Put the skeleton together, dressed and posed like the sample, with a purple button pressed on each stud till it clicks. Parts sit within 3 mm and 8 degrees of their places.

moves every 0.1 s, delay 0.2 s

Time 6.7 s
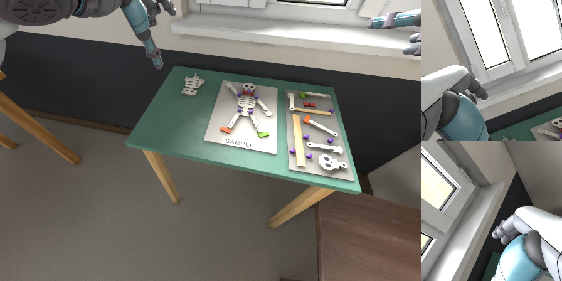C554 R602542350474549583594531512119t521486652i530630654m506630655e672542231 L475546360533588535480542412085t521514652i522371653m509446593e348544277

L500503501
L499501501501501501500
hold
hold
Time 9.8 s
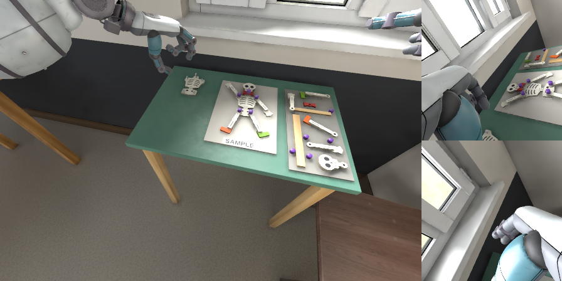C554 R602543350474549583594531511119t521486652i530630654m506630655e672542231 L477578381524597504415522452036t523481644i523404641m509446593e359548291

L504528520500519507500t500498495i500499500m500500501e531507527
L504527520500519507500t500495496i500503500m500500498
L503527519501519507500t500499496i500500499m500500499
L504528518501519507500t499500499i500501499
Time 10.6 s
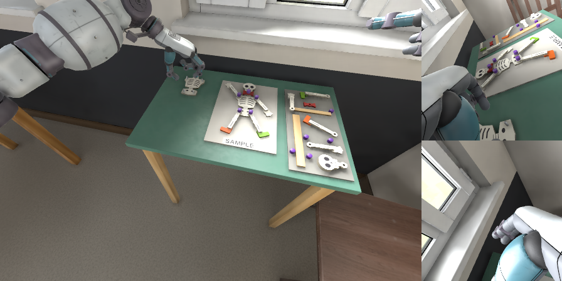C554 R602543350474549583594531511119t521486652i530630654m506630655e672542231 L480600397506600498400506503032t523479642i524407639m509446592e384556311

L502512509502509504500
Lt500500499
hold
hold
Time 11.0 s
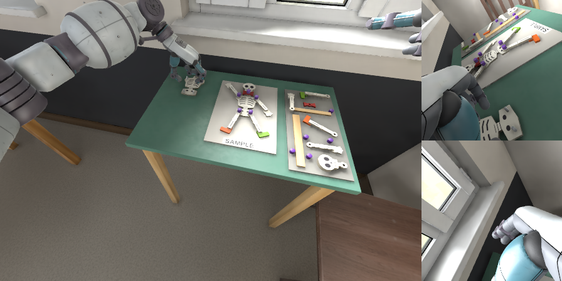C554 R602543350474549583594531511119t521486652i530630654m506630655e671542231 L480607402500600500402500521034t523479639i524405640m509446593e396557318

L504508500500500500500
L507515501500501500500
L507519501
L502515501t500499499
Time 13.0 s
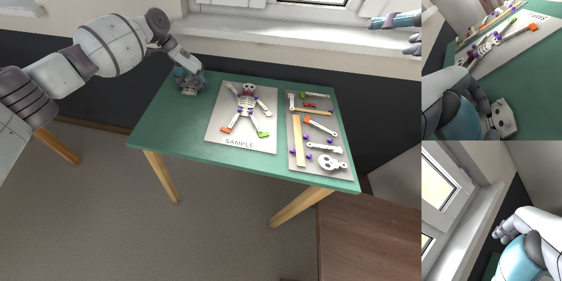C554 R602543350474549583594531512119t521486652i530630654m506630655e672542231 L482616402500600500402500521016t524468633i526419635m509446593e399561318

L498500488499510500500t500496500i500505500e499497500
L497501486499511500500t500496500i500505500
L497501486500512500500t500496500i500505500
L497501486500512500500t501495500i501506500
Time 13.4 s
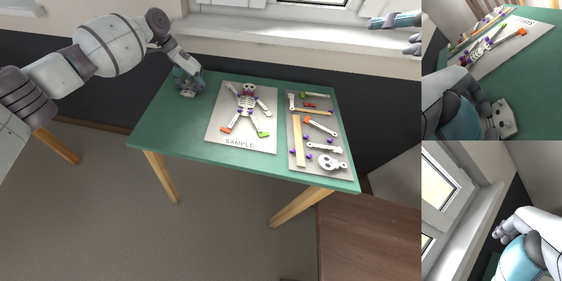C554 R602543350473549583594531512119t521486652i530630654m506630655e672542231 L481616399500600500405500531011t524466634i526423636m509446593e399561318

L497502485499512500500t501494499i501506499
L497502485499512500500i501507499
L497503485500513500500t501493498i501507498
L497503487500511500500
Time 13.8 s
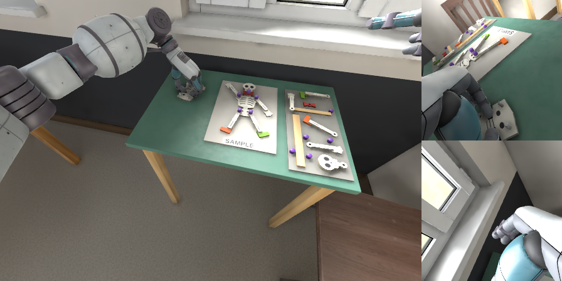C554 R602543350473549583594531512119t521486652i530630654m506630655e672542231 L480616393500600500411500546009t523465635i527425637m509446593e398561318

L498503490499509501500t501492498i501508498
L499503494499506501500
L500503497
Lt501491498i501508498
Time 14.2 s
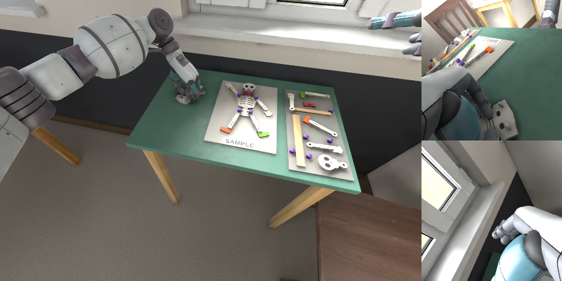C554 R602543350474549583594531512119t521486652i530630654m506630655e672542231 L479616389500600500419500559009t523466635i526426637m509446593e398561318

hold
hold
Lt502492497i500498497
Lt502494496i500493496
Lt502496496i499491496
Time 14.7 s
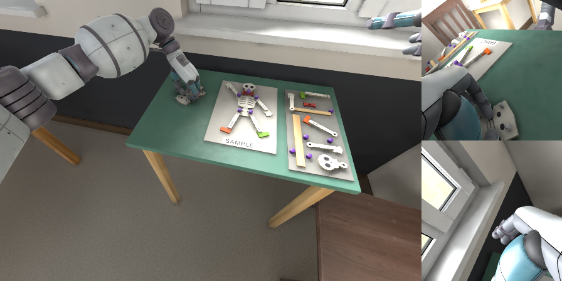C554 R602543350473549583594531512119t521486652i530630654m506630655e671542231 L479615388499600499420500560009t523466636i526427638m509446593e398561318

Lt502498497i499493497
Lt502500498i499495498
Lt502501499i500497500
R502500500 L500498500t501501500i500497500
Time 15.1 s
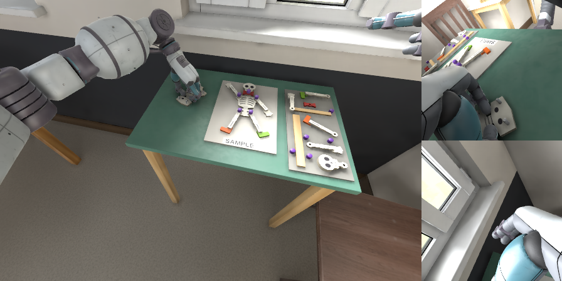C554 R602543350474549583594531512119t521486652i530630654m506630655e672542231 L479616388499600499420500560009t524461632i526418634m509446593e398561318

R512499497 L500487500t500499501i500501501m500500498e497491501
R525498494 L502474500501499499500i500503501m500501496e495486501
R540495490 L513466498506498498500e491485499
R550493487 L526467496511496497500t499503501i500500501m500500502
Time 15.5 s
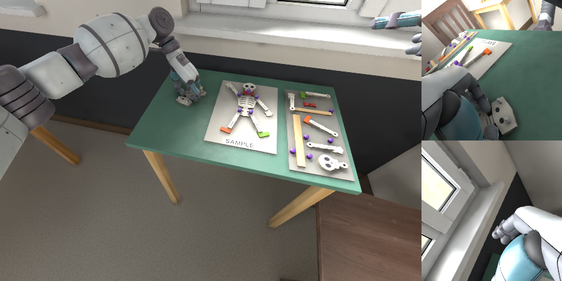C554 R605542349474549583594531512119t521486652i530630654m506630655e672540228 L479613388499600499420500560010t525462632i526416634m509446592e398560317

R556493486 L537477494515495496500i500499501
R556494487 L542486495516494494500t499501500i500501500m500499502
R548495489e490462449 L547494495516494492500t500501500i500501500m500500501e494507495
R537496492 L550495495515494490500t500499500e498508497
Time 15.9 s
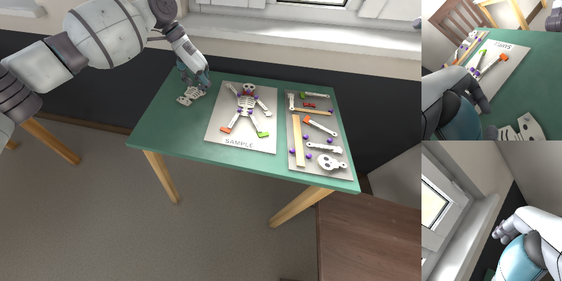C554 R625540346473549583594531512119t521486652i530630654m506630655e673522205 L490602387503599515416494555011t524463633i526418635m509446592e394556317

R522498495 L552496495512494490500t500501500e504509500
L553497495508494490500e511512503
L554499497504494490500e518512506
L554500498501494491500e524511508
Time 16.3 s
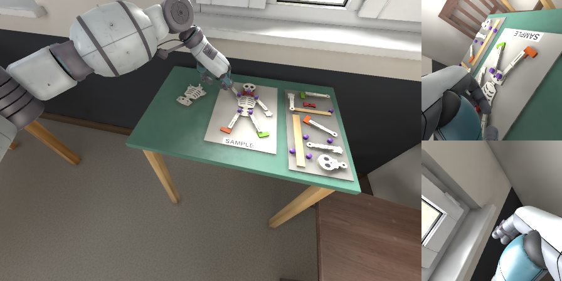C554 R637539342473549583594531512119t521486652i530630654m506630654e670510189 L510600386512594533411495546011t524463633i526419635m509446593e394559316

L554500498499494492500e528509510
L554501497498494493500
L554502497496493495500
L554502497494493496500
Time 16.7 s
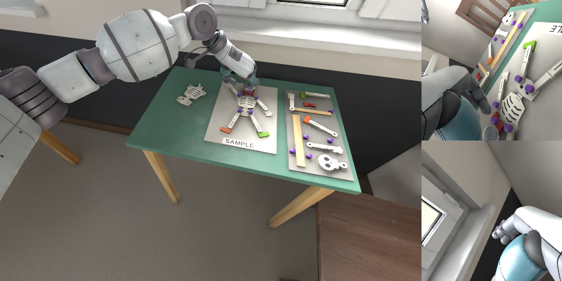C554 R637539342474549583594531512119t521486652i530630654m506630654e670510189 L532599385520592535408505538011t524464633i526419635m509446593e403562320

L555503499491493498500e545500513
L554505499489494500500e551496514
L554506500487494503500e557493513
L553507499485493505500e562492511
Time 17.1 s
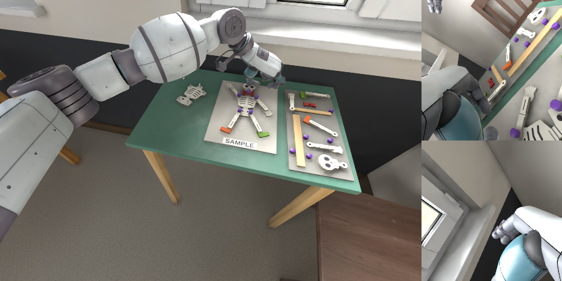C554 R637539342474549583594531512119t521486652i530630654m506630654e670510189 L553600384520594528405512529011t524464633i526419635m509446593e419564324

L550509500484493507500e566489509
L545512500485494508500
L534517500489495507500
L523520500493496505500
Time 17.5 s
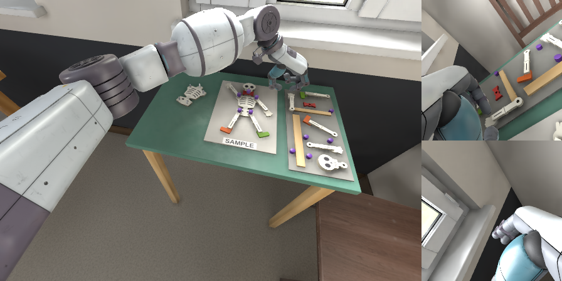C554 R637539342474549583594531511119t521486652i530630654m506630654e670510189 L573603383511599508402509518011t524464633i526419635m509446593e443561329

L510514500497498503500
L503506500
hold
hold
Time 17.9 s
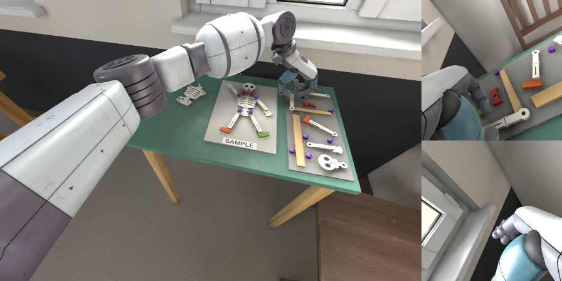C554 R637539342474549583594531512119t521486652i530630654m506630654e670510189 L581609382504600499401504513011t524464633i526419635m509446593e460560328

hold
L500510497500501500500
L500519495t500499500i500501500
L501520495500501500500
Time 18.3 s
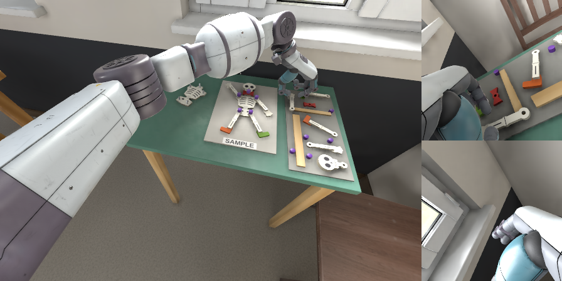C554 R637539342474549583594531512119t521486652i530630654m506630654e670510189 L581610382504600500401504513011t524464633i526419635m509446593e460560329

L501512499t500497499i500503499m500500498
L500506500t500501500i500499500m500499500
Lt500499500i500501500m500500499
Lt500498500i500503500m500500497
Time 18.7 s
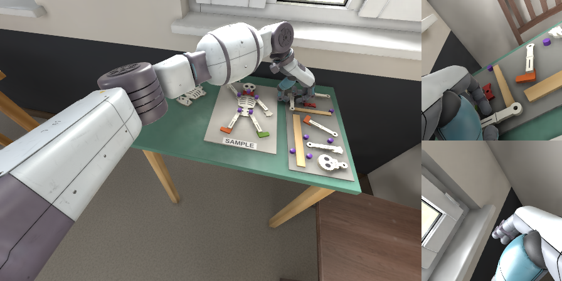C554 R637539342474549583594531512119t521486652i530630654m506630654e670510189 L581616381504600499401504514009t524463632i526420634m509446592e460564327

Lt501496499i501504499
Li501504499m500500496
Lt501496499i501503499m500500496
Li500503500m500500496
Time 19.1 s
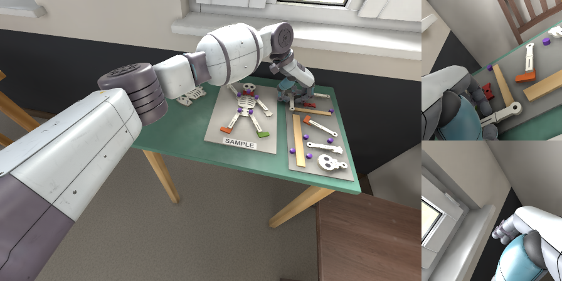C554 R637539342474549583594531512119t521486652i530630654m506630654e670510189 L581616381504600499401504514005t524460631i527423634m509446589e460564327

Lm500500496
Lt500498500i500502500m500500496
Lt500497500i500502500m500500496
Li500503500m500500496
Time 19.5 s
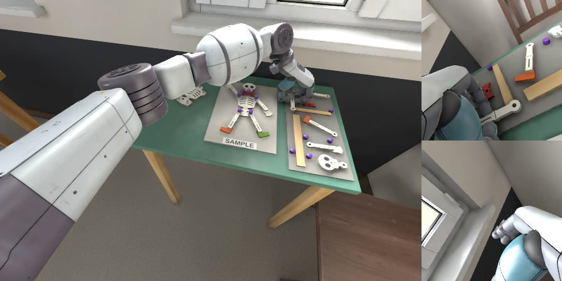C554 R637539342474549583594531512119t521486652i530630654m506630654e670510189 L581616381504600499401504514001t525457631i527426633m509446584e460565327

Lt500496499i501504499m500499497
L500501500t500496499m500499498
Lt500495499i501505499
Lm500499499
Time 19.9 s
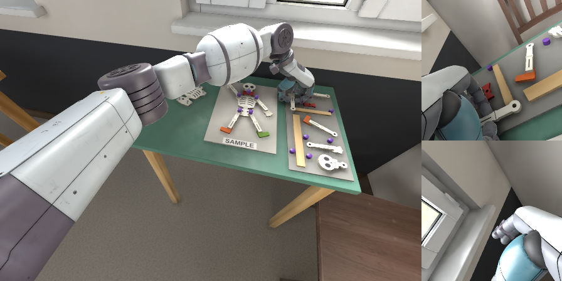C554 R637539342474549583594531512119t521486652i530630654m506630654e670510189 L581616381504600499401504514000t525456631i527427634m509445580e460565327

Lt501495499
Lt501494498i501506498
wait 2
L500498500
L499494500e499494502
L500489501e498491502
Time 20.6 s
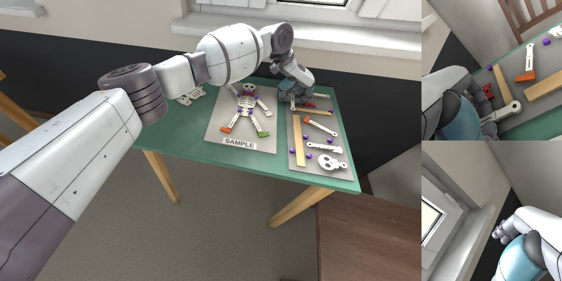C554 R637539342474549583594531512119t521486652i530630654m506630654e670510189 L581616381504600499401504514000t524456632i527427634m509444579e460564327

L498484501e497490503
L488476505e488489503
L474470510500499500500e477486505
L460478515500498500500e467490504
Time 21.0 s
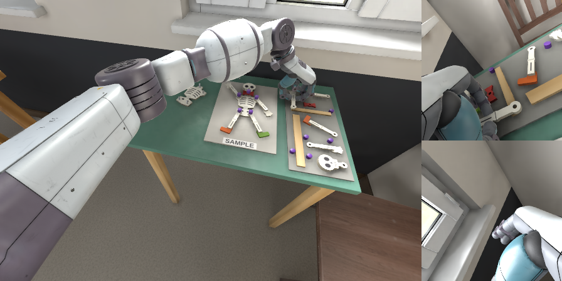C554 R637539342473549583594531512119t521486652i530630654m506630654e670510189 L581612381504600500401504514000t524456632i527427634m509444579e459562328

L452491517500497500500e462497501
L449500519499497500500e462501499
L449500519499497500500e463502498
L450500518499497500500e464501497
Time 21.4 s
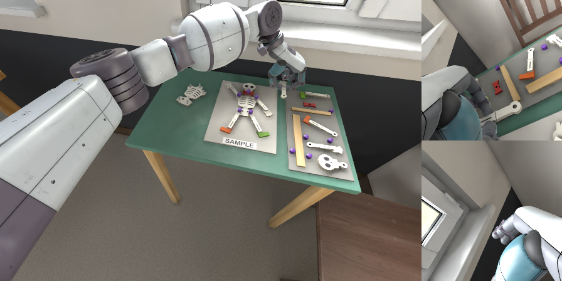C554 R637539342473549583594531512119t521486652i530630654m506630654e670510189 L568604386504600500401504512000t524456632i527427634m509444579e448558330

L449500519500497501500
L449500519500497501500
L449501518500497501500
L449501518500497500500e470500495
